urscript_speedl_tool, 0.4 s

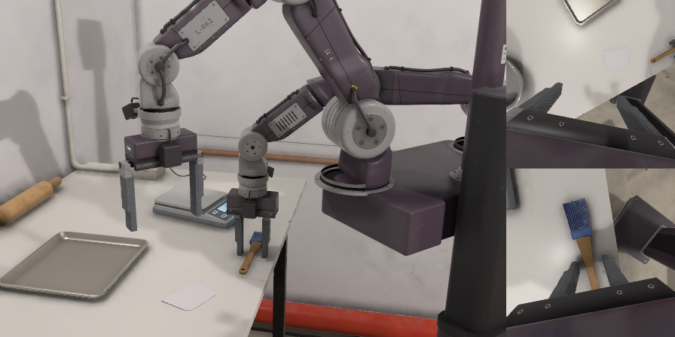R 2 619 1238, 0 100 0, 98 0 -21, 47. L -151 401 937, 0 100 0, 84 0 54, 110. Camera 632, 0 32 95, 100 -1 0

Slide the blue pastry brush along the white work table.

speedl(in_tool([-0.002, -0.001, -0.004, 0.00, -0.01, 0.00]), a=5) # right
rq_move(172) # right
speedl(in_tool([0.000, 0.000, 0.000, 0.00, 0.00, 0.00]), a=5) # left
rq_move(0) # left
